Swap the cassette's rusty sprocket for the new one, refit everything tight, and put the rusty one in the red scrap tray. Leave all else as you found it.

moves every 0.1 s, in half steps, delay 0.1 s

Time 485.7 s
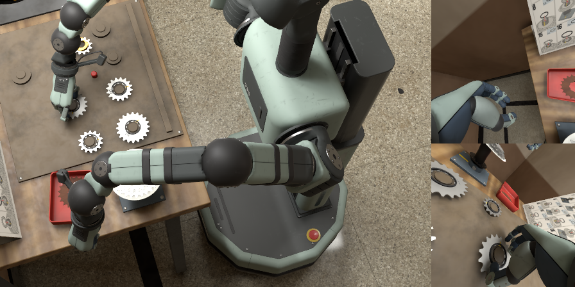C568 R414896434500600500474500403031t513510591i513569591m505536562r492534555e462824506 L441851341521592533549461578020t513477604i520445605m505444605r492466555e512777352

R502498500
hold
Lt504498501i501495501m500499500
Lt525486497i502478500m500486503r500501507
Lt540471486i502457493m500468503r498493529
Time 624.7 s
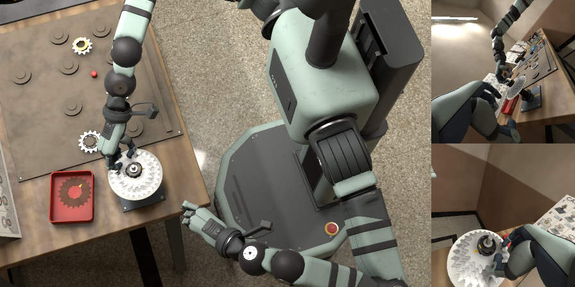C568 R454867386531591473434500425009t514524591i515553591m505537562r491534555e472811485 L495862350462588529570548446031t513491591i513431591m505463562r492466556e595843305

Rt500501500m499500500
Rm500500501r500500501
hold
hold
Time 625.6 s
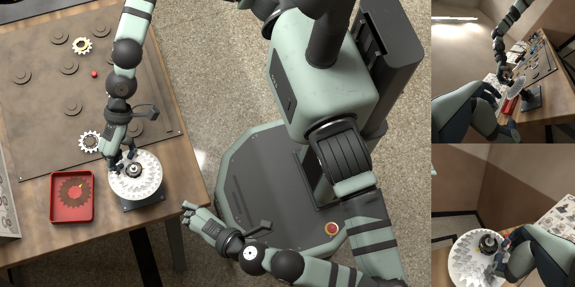C568 R455869386531591473434500425008t514525591i515554592m505537563r492534556e471812484 L495862350462588529570548446031t513491591i513431591m505463562r492466556e595843305

R502508502
R502504502
hold
hold
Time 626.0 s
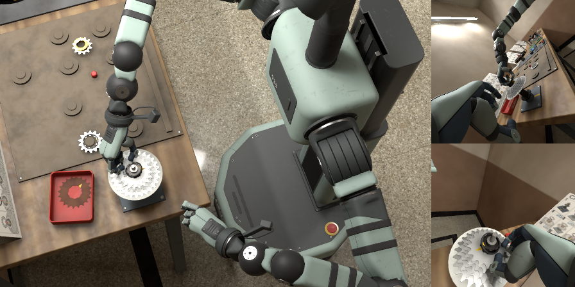C568 R455871385531591473434500425008t514525591i515554592m505537563r492534556e471813484 L495862350462588529570548446031t513491591i513431591m505463562r492466556e595843305

R503500504
hold
hold
R500500502
hold
hold
hold
R503500504
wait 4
R500500502
hold
R502500502
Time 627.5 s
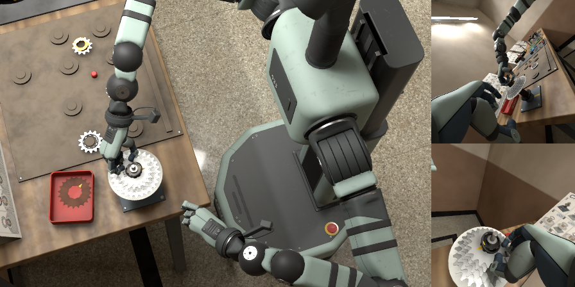C568 R455871386531591473434500425008t514525591i515554592m505537563r492534556e471813484 L495862350462588529570548446031t513491591i513431591m505463562r492466556e595843305

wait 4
R501500504
hold
R502500502
R502500502
R502500502500500502500
R502498502505500507500
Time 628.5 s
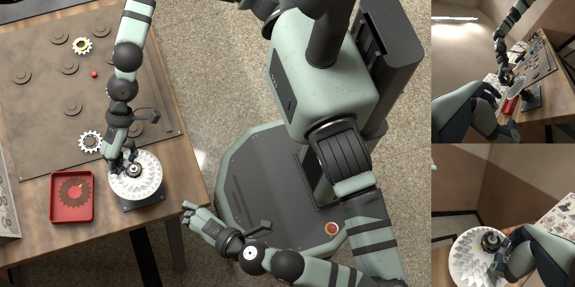C568 R455872385531591473434500425007t514525590i515554592m505537563r492534556e471813484 L495862350462588529570548446031t513491591i513431591m505463562r492466556e595843305

R502498502512500512500
R502498502512500514500
R502496502512500514500
R502496502510500511500
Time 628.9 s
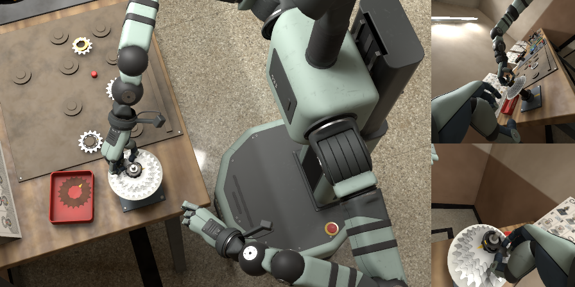C568 R455871386521596482434500425007t514525590i515554592m505537563r492534556e472809480 L495862350462588529570548446031t513491591i513431591m505463562r492466556e595843305

R502498500505500505500
R502500500
R504500499
R504498501
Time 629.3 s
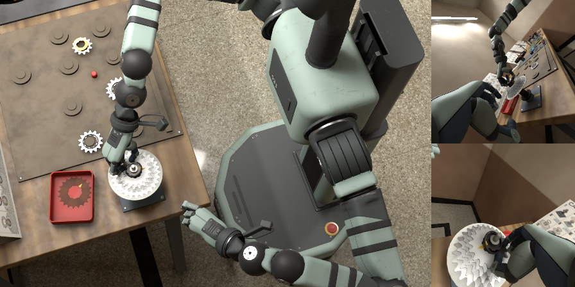C568 R455872385519597484434500425008t514525591i515554592m505537563r492534556e472808478 L495862350462588529570548446031t513491591i513431591m505463562r492466556e595843305

hold
R502498502
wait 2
R502498502t501500500
R502496502
R502494502
R502494502
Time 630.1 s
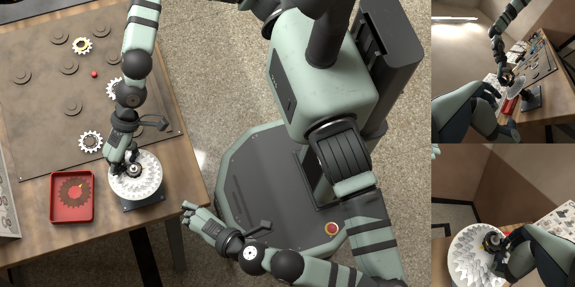C568 R455871385519597484434501425008t514525591i515554592m505537563r492534556e472807478 L495862350462588529570548446031t513491591i513431591m505463562r492466556e595843305

R502494502t501501500
R502494502
R501494504i500499499
hold
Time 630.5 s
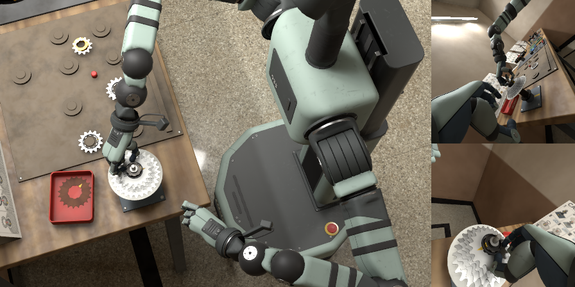C568 R455870385519597484434500425008t515525591i515554592m505537563r492534556e473807478 L495862350462588529570548447031t513491591i513431591m505463562r492466556e595844305

R502496502
R502498502t500501499
hold
hold
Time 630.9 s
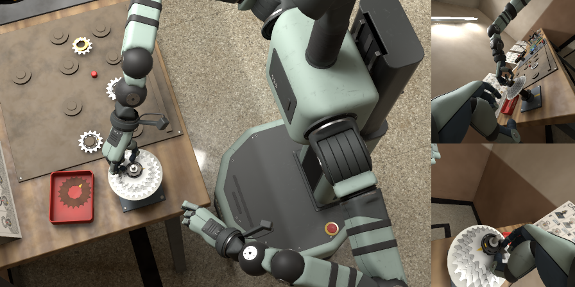C568 R455870385519597484434500425008t515525591i515554591m505537563r492534556e473806478 L495862350462588529570548446031t513491591i513431591m505463562r492466556e595843305

hold
hold
hold
Ri500500501
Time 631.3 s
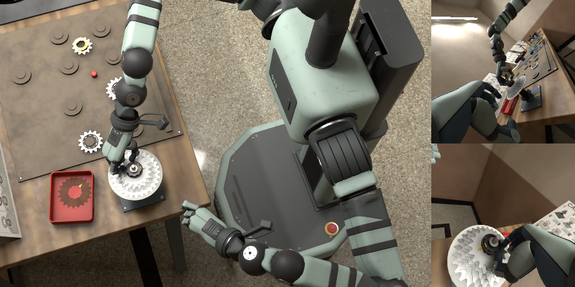C568 R455870385519597484434500425008t515525590i515554591m505537563r492534556e473806478 L495862350462588529570548446031t513491591i513431591m505463562r492466556e595843305

hold
Rt500501500
hold
hold
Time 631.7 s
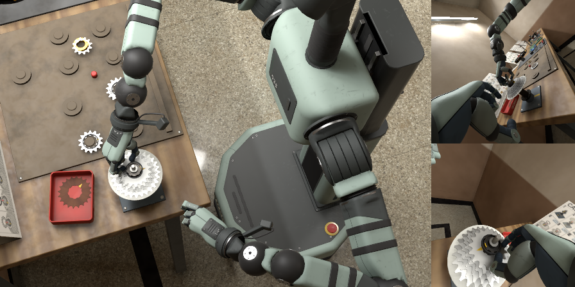C568 R455870385519597484434500425008t515525590i515554592m505537563r492534556e473806478 L495862350462588529570548446031t513491591i513431591m505463562r492466556e595843305

Ri500500499
hold
hold
R501500504
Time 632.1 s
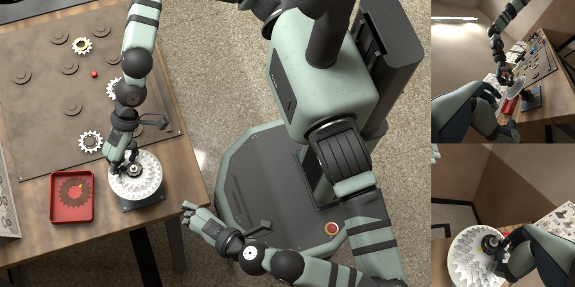C568 R455870385519597484434500425007t514525590i515554591m505537563r492534556e473806478 L495862350462588529570548446031t513491591i513431591m505463562r492466556e595843305

R499502504
R499504504
R499504504t500499500
R499504504
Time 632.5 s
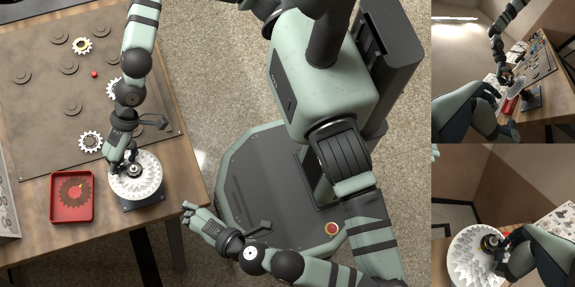C568 R455871385519597484434500425007t515526590i515554591m505537563r492534556e472807478 L495862350462588529570548447031t513491591i513431591m505463562r492466556e595843305

R499502506
R497498509
R495492509
R495484507e500500502
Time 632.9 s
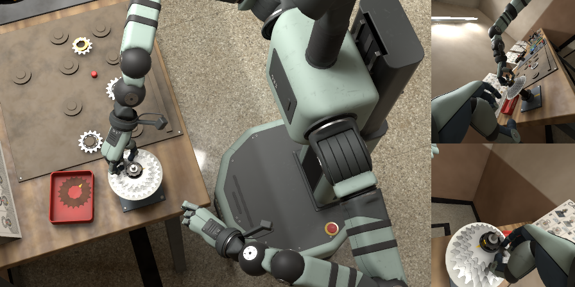C568 R454871386519597484434500425008t514525590i515554591m505537563r492534556e473807479 L495862350462588529570548446031t513491591i513431591m505463562r492466556e595843305

R497480505e500498502
R501486504e500500500
Re500500498
hold
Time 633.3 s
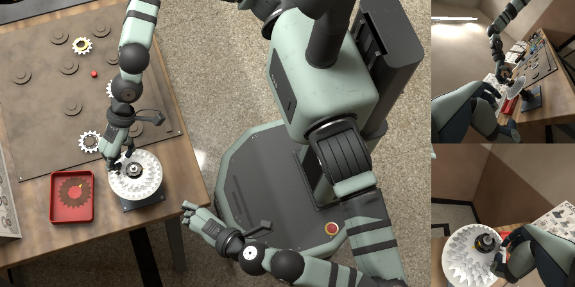C568 R453868387519597484434500425008t514525590i515554591m505537563r492534556e473807480 L495862350462588529570548446031t513491591i513431591m505463562r492466556e595843305

hold
R506500499
R510500496
R509498494
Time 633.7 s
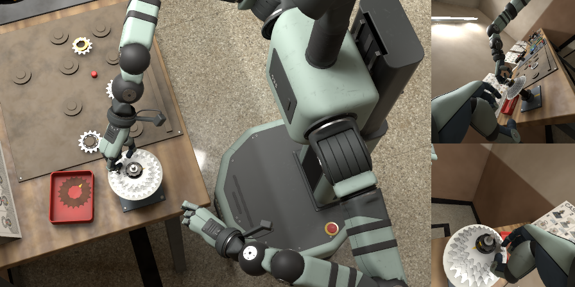C568 R454868386519597484434500425008t514525590i515554591m505537563r492534556e473807480 L495862350462588529570548446031t513491591i513431591m505463562r492466556e595843305

R509498494
hold
hold
hold
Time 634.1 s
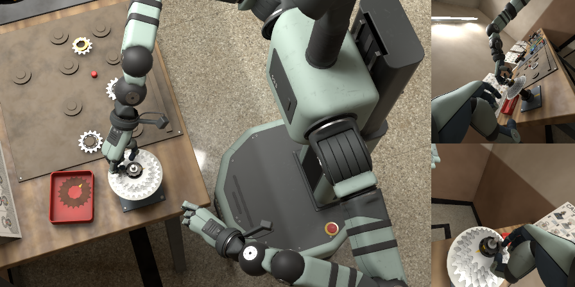C568 R455868385519597484434500425008t514525590i515554591m505537563r492534556e473806478 L495862350462588529570548447031t513491591i513431591m505463562r492466556e595843305

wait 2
R502500502
R502502502
R502504502
R503506504
R501506504
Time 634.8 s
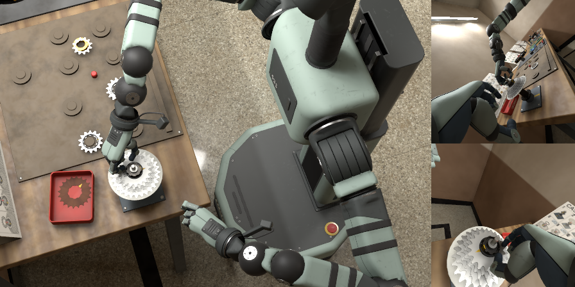C568 R455869385519597484434500425008t514525590i515554591m505537563r492534556e472807478 L495862350462588529570548446031t513491591i513431591m505463562r492466556e595843305

R500504502
R500504502
R502504502
R503504504
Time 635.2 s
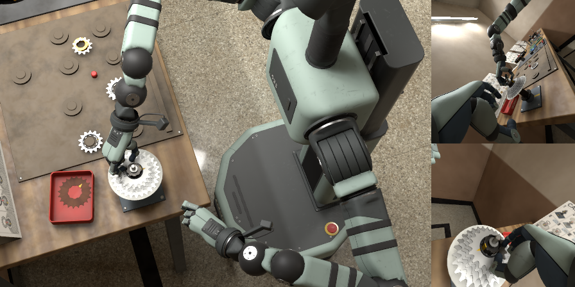C568 R455870385519597484434501425008t514525590i515554591m505537563r492534556e472807478 L495862350462588529570548446031t513491591i513431591m505463562r492466556e595843305

R503504504
hold
hold
R500498502
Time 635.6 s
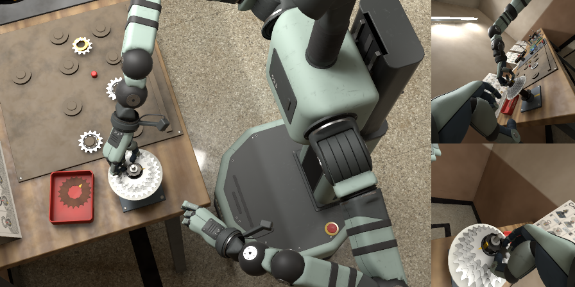C568 R455871385519597484434500425008t514525590i515554591m505537563r492534556e472808478 L495862350462588529570548446031t513491591i513431591m505463562r492466556e595843305

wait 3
R499492504
R495484509
R492472513
R490462516
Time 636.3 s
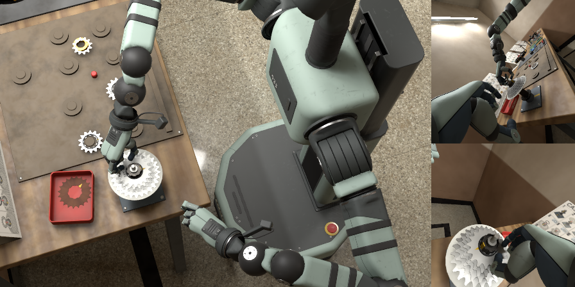C568 R454868386519597484434500425008t514525590i515554591m505537563r492534556e473806479 L495862350462588529570548446031t513491591i513431591m505463562r492466556e595843305

R488458516
R490462514
R495476509
hold
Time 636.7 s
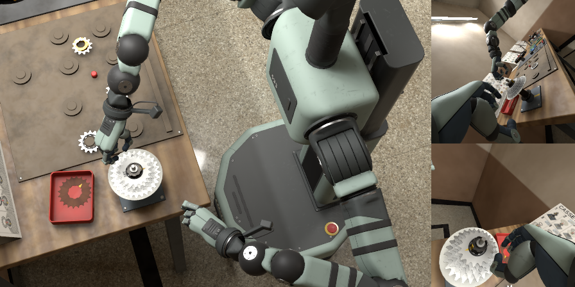C568 R452860389519597484434500425008t514525590i515554591m505537563r492534556e474802481 L495862350462588529570548446031t513491591i513431591m505463562r492466556e595843305

R501498504
R501500504
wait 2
Rt500499502i500502502
Rt500489509i499515506m499503510r500500504
Rt500469512i497535506m498521528r499506523
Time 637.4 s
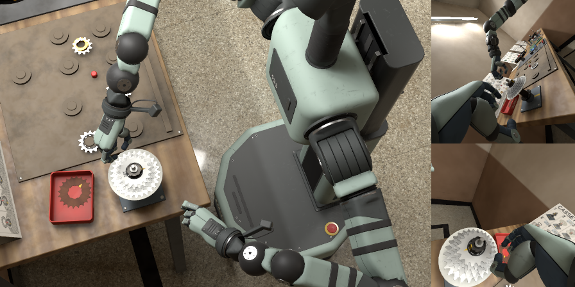C568 R452860389519597484434500425009t514524591i515555593m505537563r492534556e474802482 L495862350462588529570548446031t513491591i513431591m505463562r492466556e595843305

Rt499455503i502544501m498555532r497540541
Rt498457492i504538493m499568518r496564532
Rt498471487i503524491m500551502r498566511
Ri503512493m500525494r501541494
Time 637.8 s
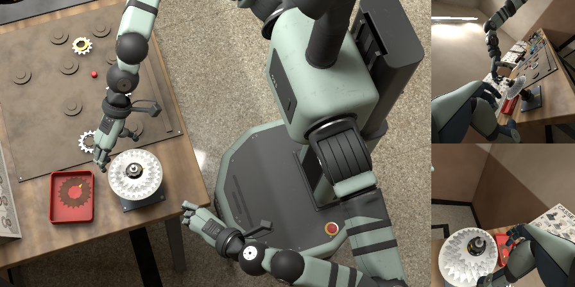C568 R452860389519597484434500425081t513477597i516602594m503593598r488579599e474802482 L495862350462588529570548446031t513491591i513431591m505463562r492466556e595843305

Ri501505497m500510495
Rt500498498m500506497r501510494
R501498516t500504503i500496503m500498503r500498503
R497498543t500507506i500493506m500492507r500492506
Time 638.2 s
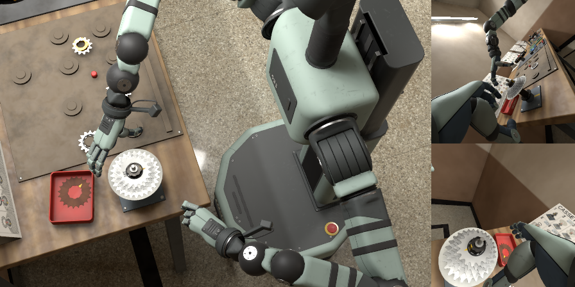C568 R452860389519597484434500425081t512469590i517610590m503609591r489607591e474802482 L495862350462588529570548446031t513491591i513431591m505463562r492466556e595843305

R493498572t500511508i500490508m500488509r500488509
R493498592500500502500t500510507i500489508m500488508r500489507e513512579
R492502601i500488508m500488507r500489506e518518586
R492508603500500500500t500504502i500488507m500489505r500489504e522524588
